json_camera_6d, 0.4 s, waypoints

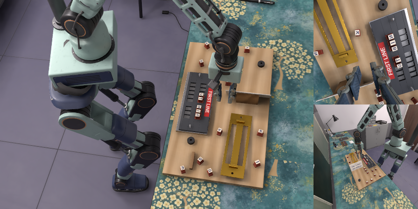R 223 -27 1360, 12 53 84, -95 -18 25, 24. Camera 1270, -11 -53 -84
{"arm": {"position": [0.223, -0.027, 1.360], "rotation": [-0.280, 0.827, -0.487, -0.953, -0.178, 0.245], "gripper": 0.024}}

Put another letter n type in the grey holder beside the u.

{"arm": {"position": [0.314, 0.042, 1.330], "rotation": [-0.370, 0.808, -0.458, -0.921, -0.257, 0.291], "gripper": 0.024}}
